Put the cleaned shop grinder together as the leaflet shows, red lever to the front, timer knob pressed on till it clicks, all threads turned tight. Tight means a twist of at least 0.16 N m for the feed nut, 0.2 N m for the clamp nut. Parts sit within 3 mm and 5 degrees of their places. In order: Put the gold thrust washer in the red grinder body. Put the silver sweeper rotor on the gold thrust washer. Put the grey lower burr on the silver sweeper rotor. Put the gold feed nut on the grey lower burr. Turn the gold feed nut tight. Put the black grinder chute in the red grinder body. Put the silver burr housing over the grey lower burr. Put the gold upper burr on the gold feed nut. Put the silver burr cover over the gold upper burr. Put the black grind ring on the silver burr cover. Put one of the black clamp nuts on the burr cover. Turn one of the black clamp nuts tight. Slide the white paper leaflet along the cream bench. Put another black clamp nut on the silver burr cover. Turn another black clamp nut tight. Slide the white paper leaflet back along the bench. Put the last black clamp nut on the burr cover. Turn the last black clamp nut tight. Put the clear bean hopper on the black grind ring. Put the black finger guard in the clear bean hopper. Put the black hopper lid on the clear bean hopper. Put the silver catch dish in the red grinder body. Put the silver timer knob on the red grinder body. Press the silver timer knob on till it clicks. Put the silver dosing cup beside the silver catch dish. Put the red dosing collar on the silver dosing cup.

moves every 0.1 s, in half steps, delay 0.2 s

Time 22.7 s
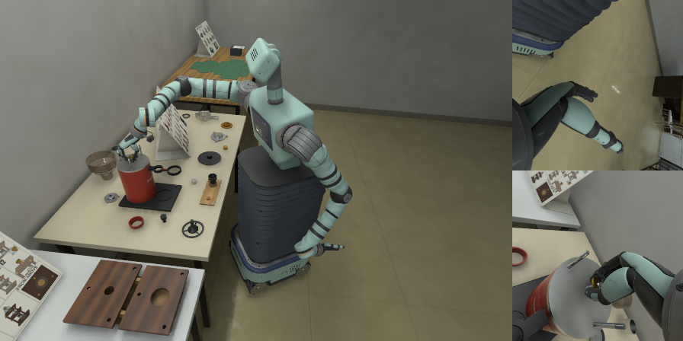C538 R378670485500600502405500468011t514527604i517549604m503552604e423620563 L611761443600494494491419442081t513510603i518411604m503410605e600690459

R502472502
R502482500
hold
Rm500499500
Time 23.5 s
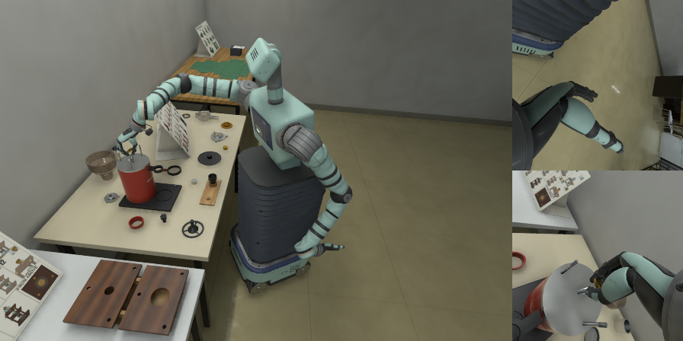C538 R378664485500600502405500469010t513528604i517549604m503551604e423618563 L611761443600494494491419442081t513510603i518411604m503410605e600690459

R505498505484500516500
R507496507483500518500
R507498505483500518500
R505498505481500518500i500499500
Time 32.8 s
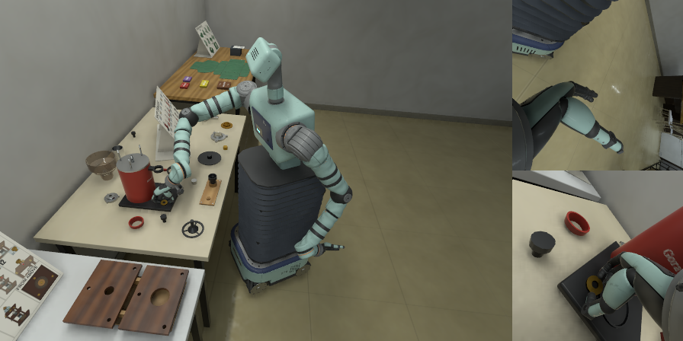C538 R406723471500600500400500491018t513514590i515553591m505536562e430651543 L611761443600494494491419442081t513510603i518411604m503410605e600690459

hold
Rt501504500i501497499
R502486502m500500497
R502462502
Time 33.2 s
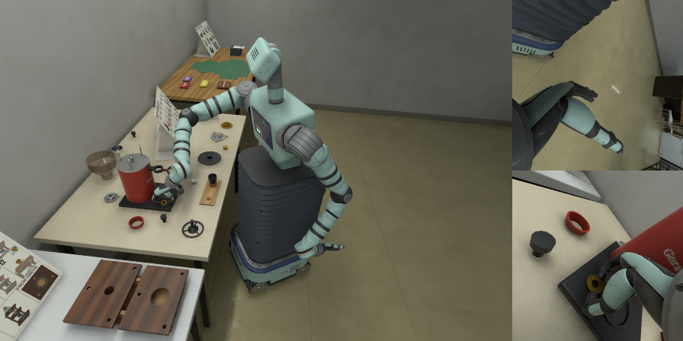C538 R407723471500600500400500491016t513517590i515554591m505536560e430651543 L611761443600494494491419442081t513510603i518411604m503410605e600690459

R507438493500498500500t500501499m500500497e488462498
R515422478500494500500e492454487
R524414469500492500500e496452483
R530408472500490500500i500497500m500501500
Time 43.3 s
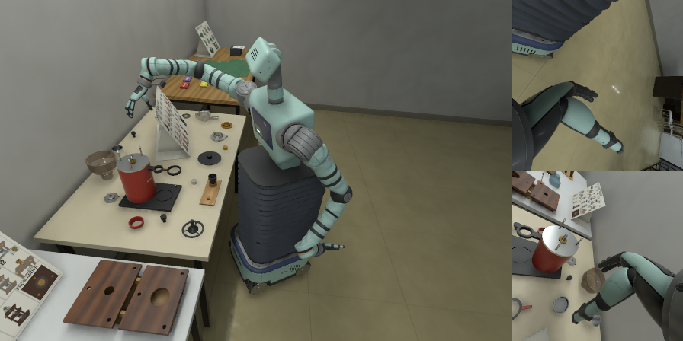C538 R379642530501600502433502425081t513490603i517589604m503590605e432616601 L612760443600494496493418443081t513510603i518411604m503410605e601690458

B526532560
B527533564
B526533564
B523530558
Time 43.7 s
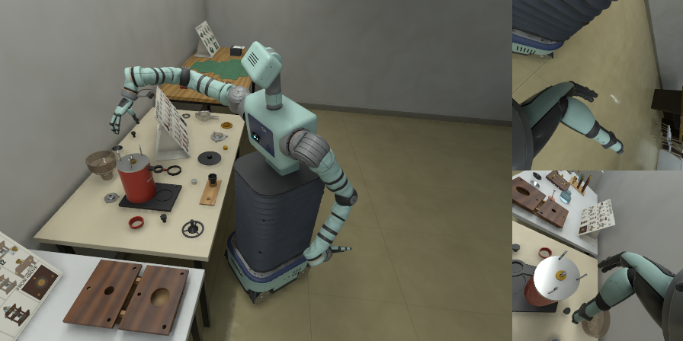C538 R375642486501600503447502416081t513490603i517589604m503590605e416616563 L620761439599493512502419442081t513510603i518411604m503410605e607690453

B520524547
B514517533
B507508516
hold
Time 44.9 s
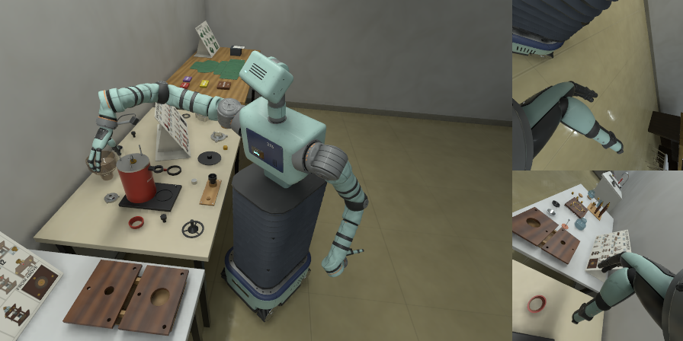C538 R380642441500600503462502407081t513490603i517589604m503590605e407616530 L629761438595494530512419443081t513510603i518411604m503410605e613690450

hold
hold
hold
hold
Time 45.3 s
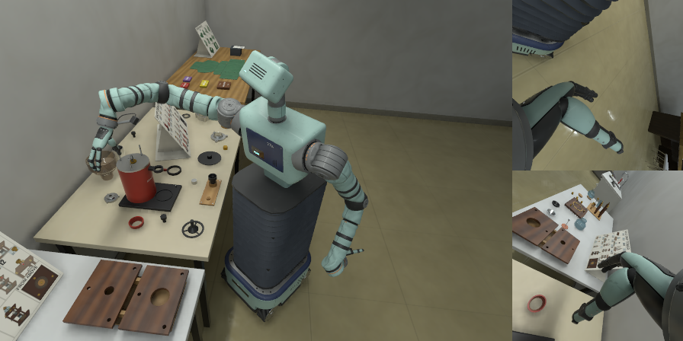C538 R380642441500600502462502407081t513490603i517589604m503590605e407616530 L629761439595494530512419443081t513510603i518411604m503410605e613690450

hold
R502498501
R500508500e496516495 L502506501e497510501
R501526498e491536495 L504520502e495524502
R499542497501500498500e488552496 L504536502501500498500e493536501
R498550499e488558496 L502546501e490544497
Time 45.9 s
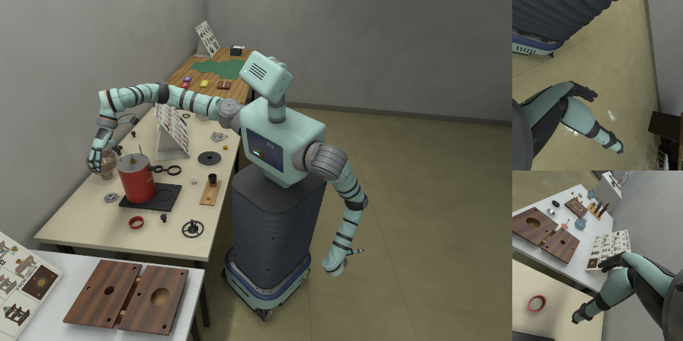C538 R380644441500600502462502407081t513490603i517589604m503590605e406620530 L630762439595493530512419443081t513510603i518411604m503410605e613692450

R501552498e488560501 L500550500e489544494
R502542501500500500500e489552499 L502542501e493540496
R504534502e489546499 L502538501e496536498
R505534503e489548499 L502540501e495538497
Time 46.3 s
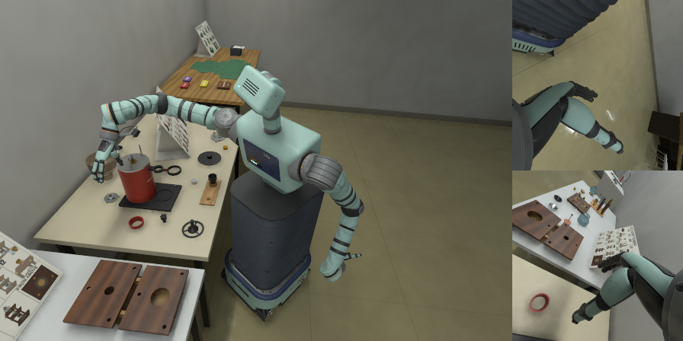C538 R379657440501600503462503407081t513490603i517589604m503590605e404633530 L630773439595492530511419442081t513510603i518411604m503410605e611702449

R504534502e489548499 L500540500e494538499
R504530502e489546499 L500536500e496538500
R504518505e490546497 L499528497499500502500e497534505
R504500505499500502500e493528496 L499514497e496520507
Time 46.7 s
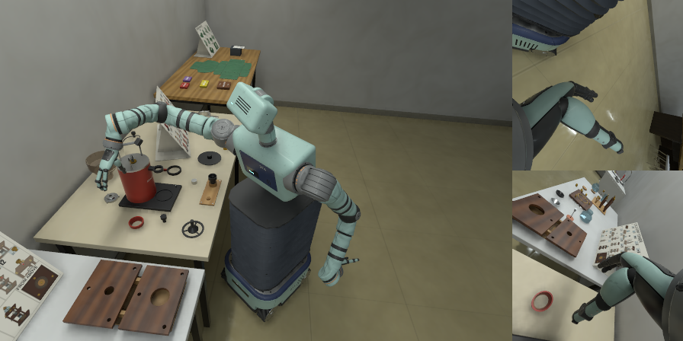C538 R380665441501600503462503407081t513490603i517589604m503590605e402643530 L630782439595492530512419443081t513510603i518411604m503410605e610710448

R505490503
hold
hold
hold
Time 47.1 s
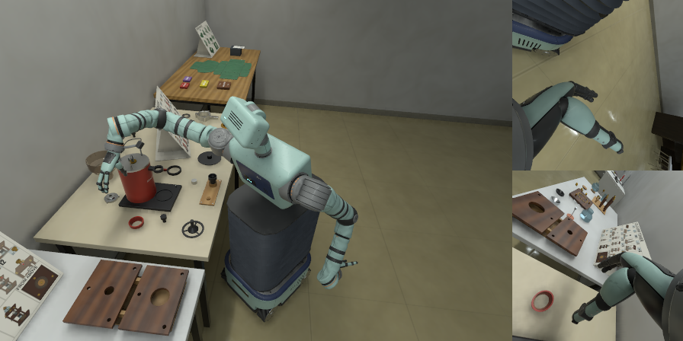C538 R380666441500600502462502407081t513490603i517589604m503590605e401646530 L629784438595493530512419443081t513510603i518411604m503410605e609712449

hold
L500500500
hold
hold
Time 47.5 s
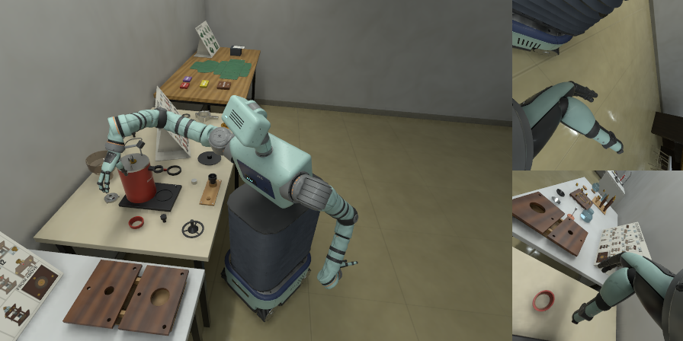C538 R380666441500600503462502407081t513490603i517589604m503590605e401646530 L629785438595493530512419443081t513510603i518411604m503410605e609712449

hold
hold
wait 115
R479504514500490500500t500509501i500491501m500495500
R454514530499480502500
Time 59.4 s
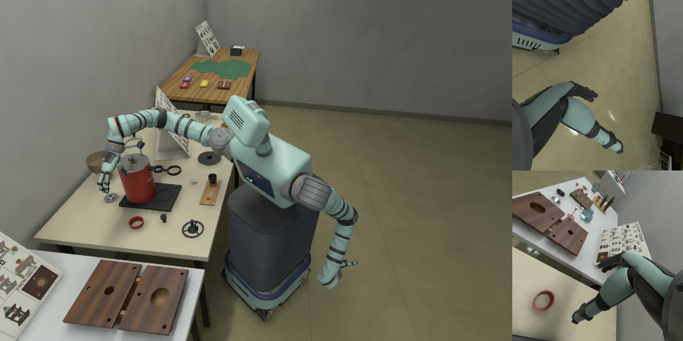C538 R380666441500600503462502407081t513490603i517589604m503590605e401646530 L629785439595493530512419443081t513510603i518411604m503410605e609712449

R433522543497472501500t500507501m500495500
R421524553498468499500m500495500
R424524566500468500500m500495500
R431524576499470502500
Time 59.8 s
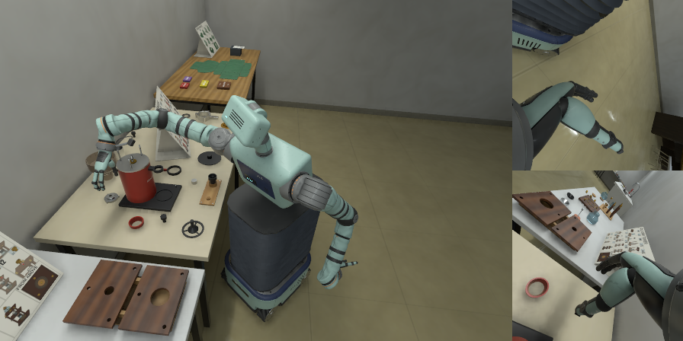C538 R366671450500600501482501402071t513498604i517580605m503584605e402650533 L629785439595493530512419443081t513510603i518411604m503410605e609712449

R444528583499472502500
R453536586502474501500
R462550582502474501500
R469564574502476501500
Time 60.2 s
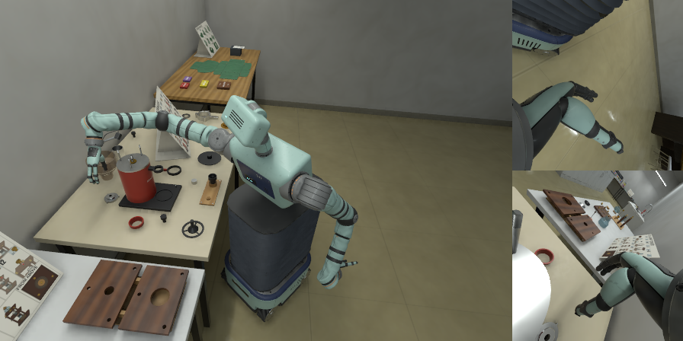C538 R352679467500600500504500400069t513498605i517580605m503580605e402653535 L629785439595493530512419443081t513510603i518411604m503410605e609712449

R477580556502478501500
R484592539502478501500
R490598522502480501500
R496596507500484500500
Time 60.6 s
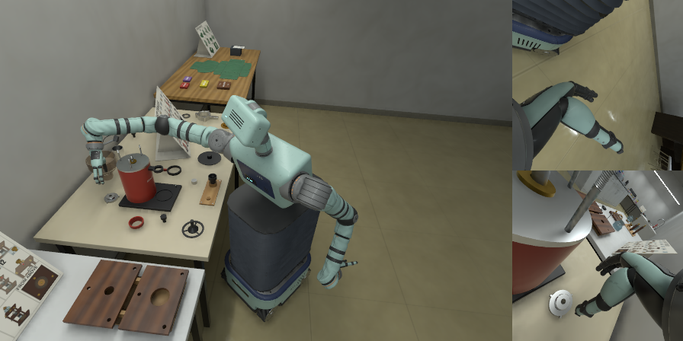C538 R345697480500600500522500402069t513498605i517580605m503580605e402661535 L629785439595493530512419443081t513510603i518411604m503410605e609712449

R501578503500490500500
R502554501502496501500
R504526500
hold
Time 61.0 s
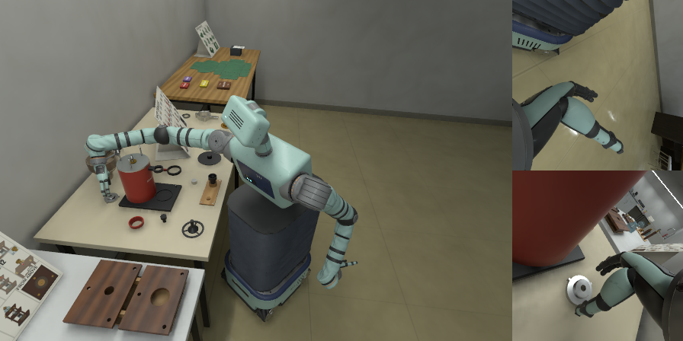C538 R344715481501600499530499405069t513498605i517580605m503580605e401670531 L629785439595493530512419443081t513510603i518411604m503410605e609712449

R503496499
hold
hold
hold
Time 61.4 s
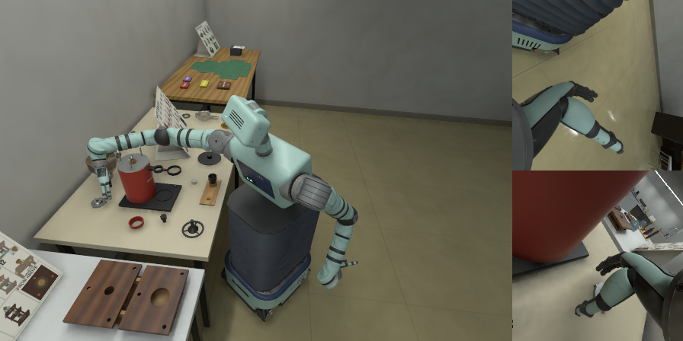C538 R345716481500600500530500405069t513498605i517580605m503580605e401671531 L629785439595493530512419443081t513510603i518411604m503410605e609712449

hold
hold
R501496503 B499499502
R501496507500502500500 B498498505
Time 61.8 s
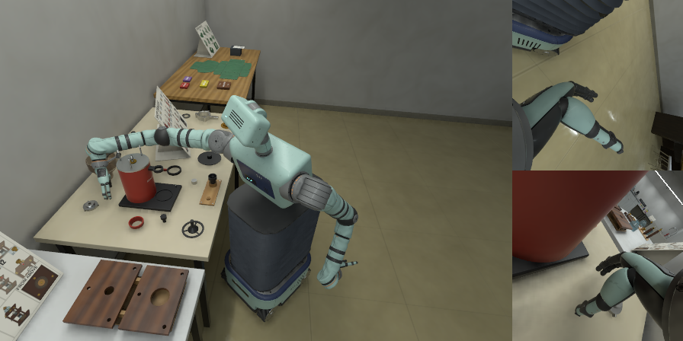C538 R345716481500600500530500405069t513498605i517580605m503580605e401671531 L629785439595493530512419443081t513510603i518411604m503410605e609712449

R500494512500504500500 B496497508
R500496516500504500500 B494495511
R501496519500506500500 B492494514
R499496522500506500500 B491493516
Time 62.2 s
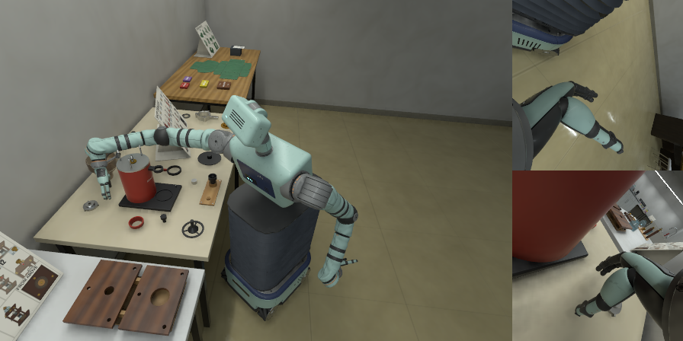C538 R344716481500600500530500405069t513498605i517580605m503580605e401670531 L631785443594493532514419443081t513510603i518411604m503410605e610712453

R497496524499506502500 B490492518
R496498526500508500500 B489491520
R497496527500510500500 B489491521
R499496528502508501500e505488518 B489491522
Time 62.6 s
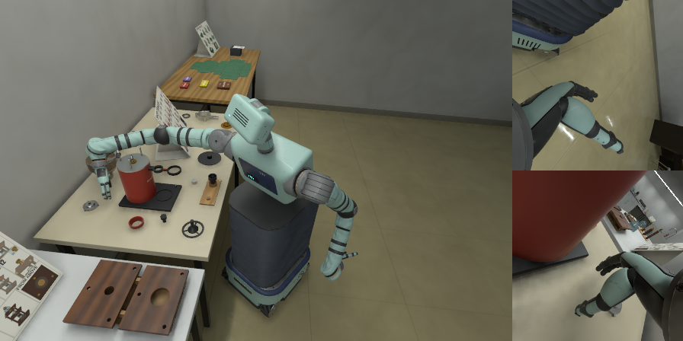C538 R344716481500600500530500405069t513498605i517580605m503580605e400670533 L634785454593493537517419444081t513510603i518411604m503410605e613712463

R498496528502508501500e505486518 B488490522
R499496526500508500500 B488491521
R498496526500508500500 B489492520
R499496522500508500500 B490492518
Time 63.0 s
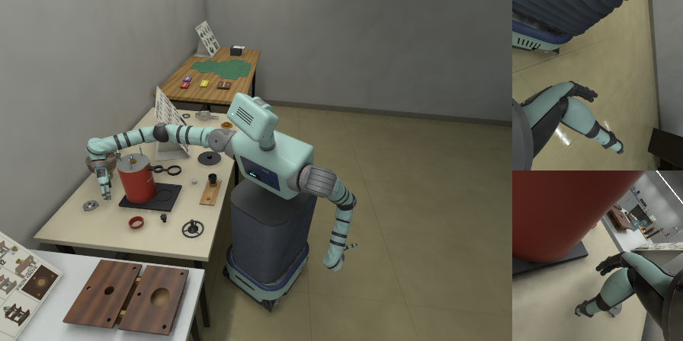C538 R345716481500600500530500405069t513498605i517580605m503580605e399667534 L636785467590493544520419445081t513510603i518411604m503410605e615713475

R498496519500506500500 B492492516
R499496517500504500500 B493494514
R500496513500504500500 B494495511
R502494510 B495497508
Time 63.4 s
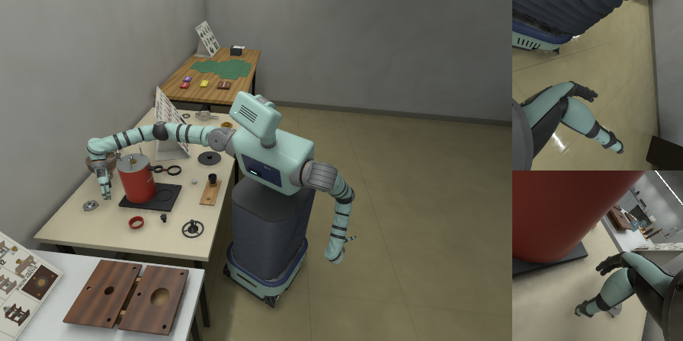C538 R344716480500600500531500405069t513498605i517580605m503580605e398666535 L638785477587493548523419446081t513510603i518411604m503410605e616713484

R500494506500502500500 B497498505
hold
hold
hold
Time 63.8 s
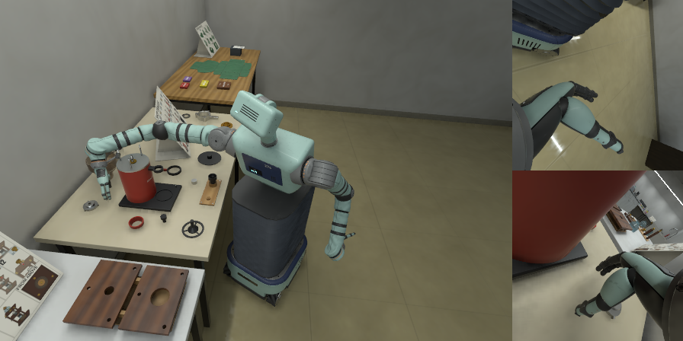C538 R345716480501600500531500405069t513498605i517580605m503580605e398666536 L638785481587493549524419447081t513510603i518411604m503410605e616713487

hold
R491492489499506504500
R477490475498512511500e496516483
R469490468498514514500
